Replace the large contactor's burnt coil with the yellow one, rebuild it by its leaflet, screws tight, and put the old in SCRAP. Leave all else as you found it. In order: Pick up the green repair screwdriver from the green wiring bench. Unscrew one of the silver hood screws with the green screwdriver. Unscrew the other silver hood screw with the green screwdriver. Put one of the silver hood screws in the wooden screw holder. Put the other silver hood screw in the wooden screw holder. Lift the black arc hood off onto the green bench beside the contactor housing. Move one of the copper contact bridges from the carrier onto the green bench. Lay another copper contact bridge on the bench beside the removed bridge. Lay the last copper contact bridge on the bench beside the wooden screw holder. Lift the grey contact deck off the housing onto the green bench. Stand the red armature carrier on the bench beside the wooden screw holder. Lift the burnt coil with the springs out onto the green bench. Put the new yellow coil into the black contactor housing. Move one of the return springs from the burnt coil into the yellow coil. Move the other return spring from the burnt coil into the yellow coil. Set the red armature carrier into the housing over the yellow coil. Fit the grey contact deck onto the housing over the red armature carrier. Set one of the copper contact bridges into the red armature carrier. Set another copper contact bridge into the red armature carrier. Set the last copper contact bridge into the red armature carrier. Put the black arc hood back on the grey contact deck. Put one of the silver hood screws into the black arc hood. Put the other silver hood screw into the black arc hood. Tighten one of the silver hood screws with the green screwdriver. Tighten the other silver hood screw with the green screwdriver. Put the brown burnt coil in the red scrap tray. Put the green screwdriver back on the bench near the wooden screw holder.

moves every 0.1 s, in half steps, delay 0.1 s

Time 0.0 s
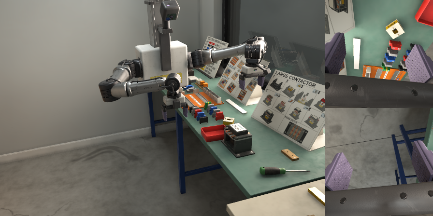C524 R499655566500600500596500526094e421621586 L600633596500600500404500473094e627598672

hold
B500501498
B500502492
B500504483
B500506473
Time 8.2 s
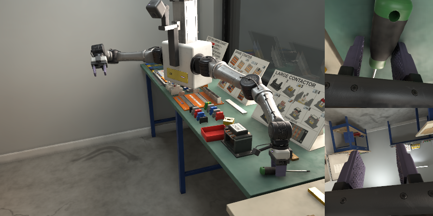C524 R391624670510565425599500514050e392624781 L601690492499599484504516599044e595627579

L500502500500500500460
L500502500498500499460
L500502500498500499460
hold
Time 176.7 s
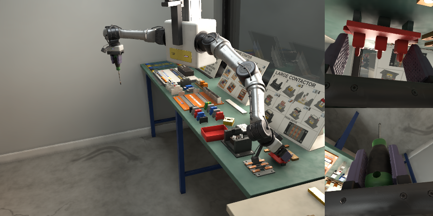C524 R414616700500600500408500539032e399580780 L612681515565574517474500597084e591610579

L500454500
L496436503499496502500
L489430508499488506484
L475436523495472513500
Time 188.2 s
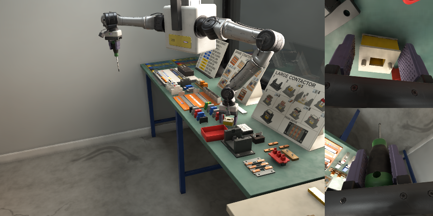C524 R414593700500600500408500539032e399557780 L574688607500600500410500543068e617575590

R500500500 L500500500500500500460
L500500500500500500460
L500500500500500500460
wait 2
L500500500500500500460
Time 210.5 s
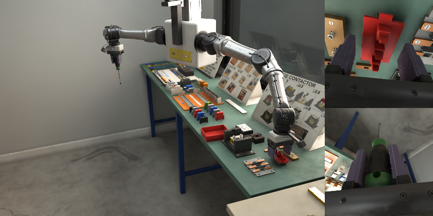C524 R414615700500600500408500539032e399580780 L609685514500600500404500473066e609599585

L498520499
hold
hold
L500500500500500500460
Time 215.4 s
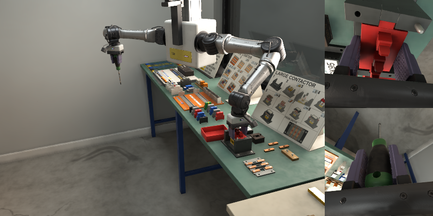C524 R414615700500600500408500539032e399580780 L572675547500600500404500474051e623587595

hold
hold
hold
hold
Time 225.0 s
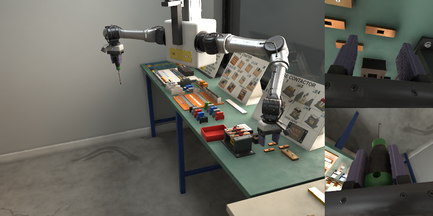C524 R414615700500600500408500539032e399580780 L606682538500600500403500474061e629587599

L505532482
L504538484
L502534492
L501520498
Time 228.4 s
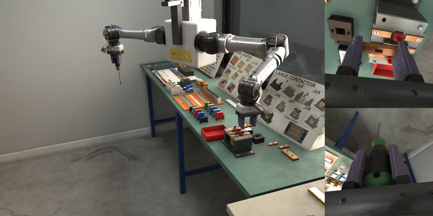C524 R414615700500600500408500539032e399580780 L577661545500600500403500474047e630585600

L462516512
L484514505
hold
hold
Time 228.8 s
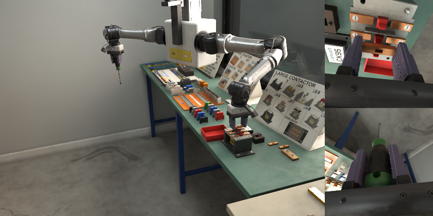C524 R414615700500600500408500539032e399580780 L572663547500600500403500474047e627586598

hold
L500508500
L500516500
L500520500
L500518500
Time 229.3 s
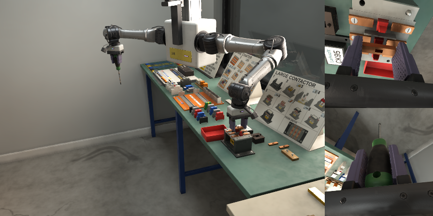C524 R414615700500600500408500539032e399580780 L572667547500600500403500474047e627586597

L500512500
hold
L500500500
hold
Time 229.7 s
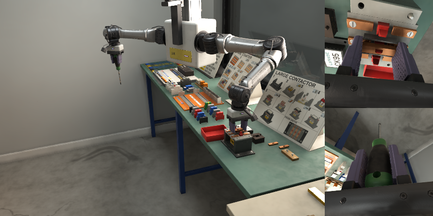C524 R414615700500600500408500539032e399580780 L572668547500600500403500474047e626586597

L500500500500500500510
hold
hold
hold
hold
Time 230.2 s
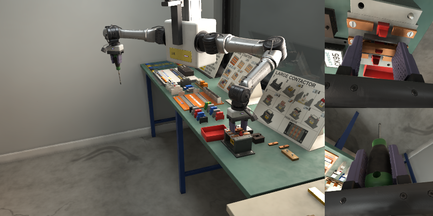C524 R414615700500600500408500539032e399580780 L572668547500600500403500474057e626586597

hold
L500496500
L500478500
L506458501500500500503
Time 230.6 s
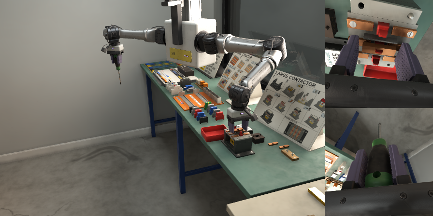C524 R414615700500600500408500539032e399580780 L572667547500600500403500474057e627586598

L537464499
L570484496
L592506496
L600524498
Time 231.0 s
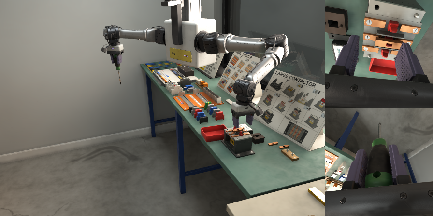C524 R414615700500600500408500539032e399580780 L585662546500600500403500474060e633583604

L601534496e525498531
L599538495
L598542494
L597546496
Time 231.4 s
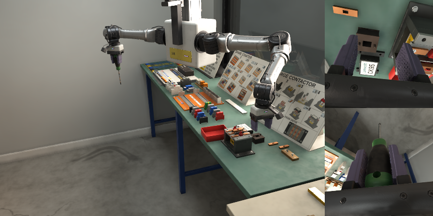C524 R414615700500600500408500539032e399580780 L606670545500600501403500474060e637583609

L589548497
L580548498
L557544498
L533534497
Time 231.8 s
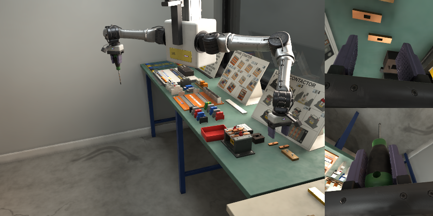C524 R414615700500600500408500539032e399580780 L623680544500600501403500474060e636585608

L513520497
hold
hold
hold
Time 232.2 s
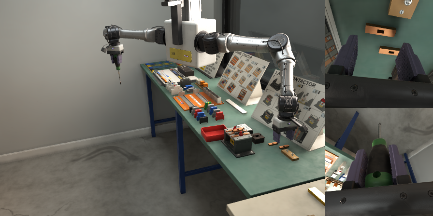C524 R414615700500600500408500539032e399580780 L625682544500600500403500474060e635585607

L503516490
L506532480
L503536481
L500532491
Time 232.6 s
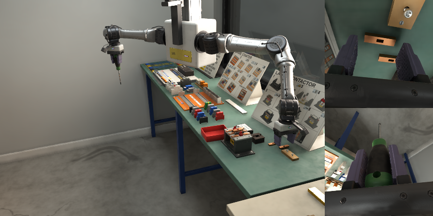C524 R414615700500600500408500539032e399580780 L625688541500600500403500474060e631588602

L501520498
L500508500498500499500
hold
L500500500500500500460
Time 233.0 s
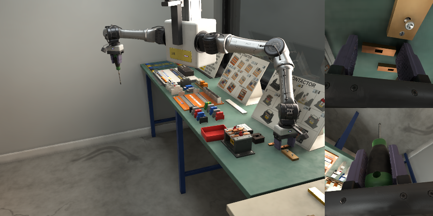C524 R414615700500600500408500539032e399580780 L625690540500600500403500474060e630589601

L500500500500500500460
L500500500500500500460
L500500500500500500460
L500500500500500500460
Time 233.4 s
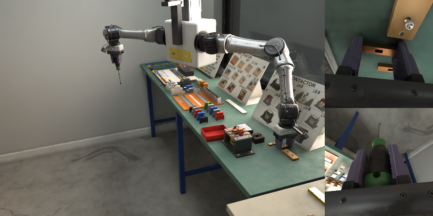C524 R414615700500600500408500539032e399580780 L625690540500600500403500474047e630589601

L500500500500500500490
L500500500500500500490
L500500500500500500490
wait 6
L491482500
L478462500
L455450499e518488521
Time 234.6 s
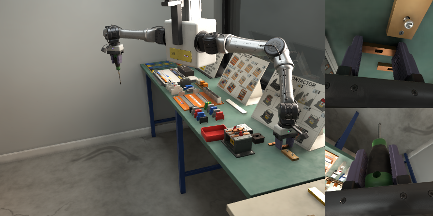C524 R414615700500600500408500539032e399580780 L623687540500600500403500474047e632588603

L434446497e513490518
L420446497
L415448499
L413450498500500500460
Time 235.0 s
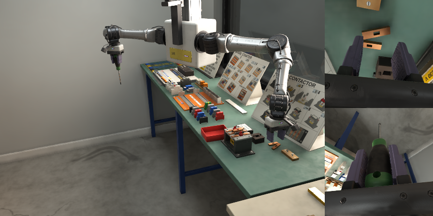C524 R414615700500600500408500539032e399580780 L610676540500600500403500474037e634585605

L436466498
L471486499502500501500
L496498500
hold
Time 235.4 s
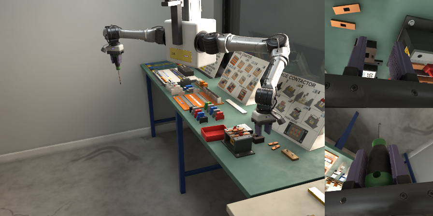C524 R414615700500600500408500539032e399580780 L599670540500600500403500474023e633585604

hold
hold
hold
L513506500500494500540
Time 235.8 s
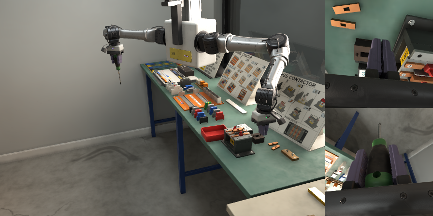C524 R414615700500600500408500539032e399580780 L599670540500600500403500474000e633585604

L527514500500486500540
L541524503500478500540
L550532503500472500540
L554536501500472500540
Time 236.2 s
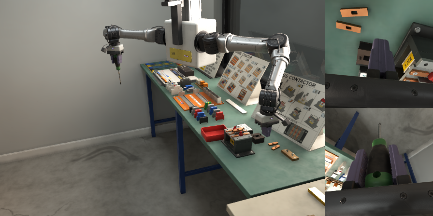C524 R414615700500600500408500539032e399580780 L607675540500600500408500460006e633585604

L549536501500474500540
L536530501500482500540
L520524501498490499536
L509514500498494499500
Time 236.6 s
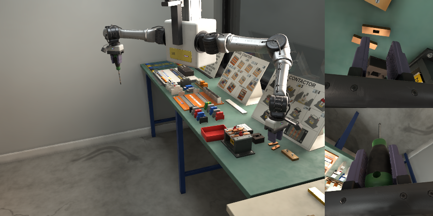C524 R414615700500600500408500539032e399580780 L615682540500600500415500447042e632586603

L503504499500498500500
L500500500
hold
L500502500
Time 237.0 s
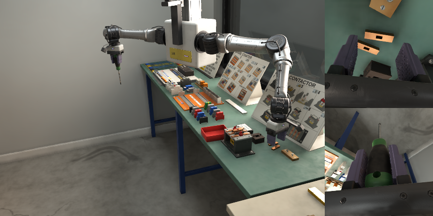C524 R414615700500600500408500539032e399580780 L615682540500600500415500447060e632586603

L505516491
L509530482
L507536486
L504534493
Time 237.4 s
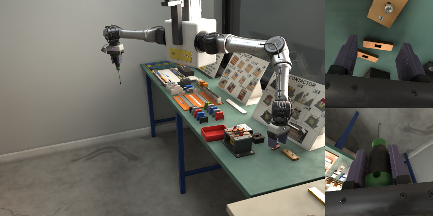C524 R414615700500600500408500539032e399580780 L617689538500600500415500447060e628588599

L503520499
L500506500
hold
L500500500500500500460
L500500500500500500460
L500500500500500500460
hold
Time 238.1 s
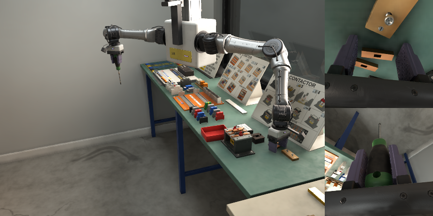C524 R414615700500600500408500539032e399580780 L617691538500600500415500447060e627589598

L500500500500500500460
L500500500500500500460
L500500500500500500490
L500500500500500500490
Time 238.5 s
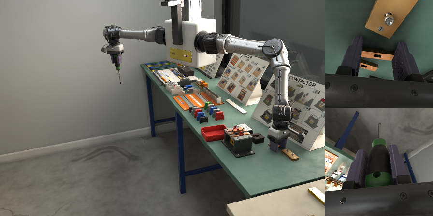C524 R414615700500600500408500539032e399580780 L617690538500600500415500447047e627589598

L500500500500500500490
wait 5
L493478501500502500500
L484452501500504500500
L464434499500508500500
L443428497500512500500e520490522
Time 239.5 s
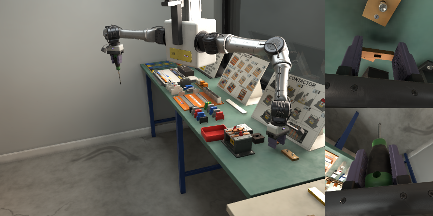C524 R414615700500600500408500539032e399580780 L611680538500600500413500450047e630587601

L422430498500514500500
L411436499500516500500
L406444499500518500500
L404450498502520501500
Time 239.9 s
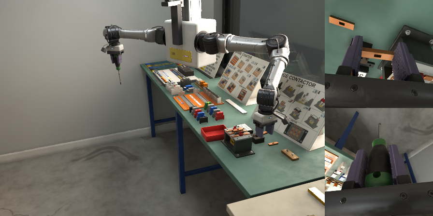C524 R414615700500600500408500539032e399580780 L595668538500600499408500460047e631585602

L404462498502520501500
L411474499500518500500
L433494499500514500500
L458508499500508500500
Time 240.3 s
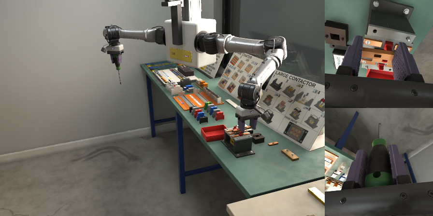C524 R414615700500600500408500539032e399580780 L576662538500600500404500473047e626587597

L482510500500504500500
hold
hold
hold
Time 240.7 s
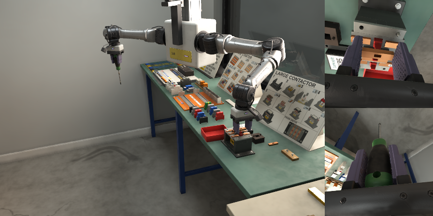C524 R414615700500600500408500539032e399580780 L574663538500600500403500474047e624587595

L500508500
L500516500
L500520500
L500518500
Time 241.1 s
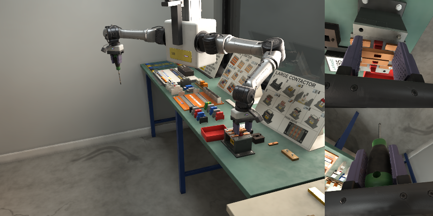C524 R414615700500600500408500539032e399580780 L574666538500600500403500474047e624588595

hold
hold
L500500500
L500500500502500501500
hold
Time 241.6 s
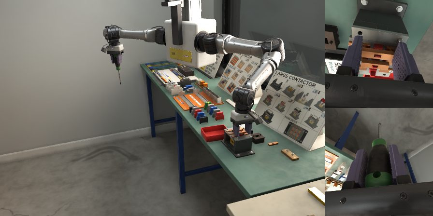C524 R414615700500600500408500539032e399580780 L574667538500600500403500474047e623588594

hold
L500500500500500500510
hold
hold
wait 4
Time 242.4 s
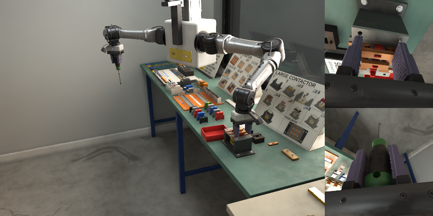C524 R414615700500600500408500539032e399580780 L574667538500600500403500474057e623588594

hold
L500496500
L500476500
L506458501500500500503
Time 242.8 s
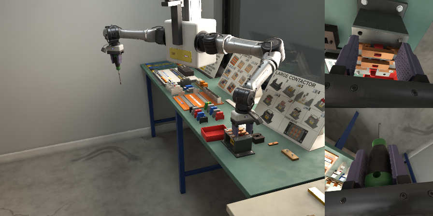C524 R414615700500600500408500539032e399580780 L574667538500600501403500474057e624588595

L537468508
L571490519e543490543
L592518527e545492548
L597538530
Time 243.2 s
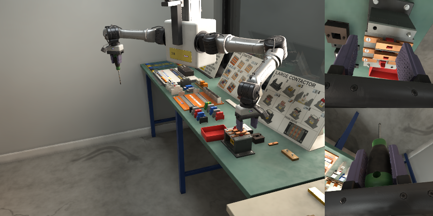C524 R414615700500600500408500539032e399580780 L587663541500600500403500474060e632586602

L596548527
L593552525
L586556524
L577558522
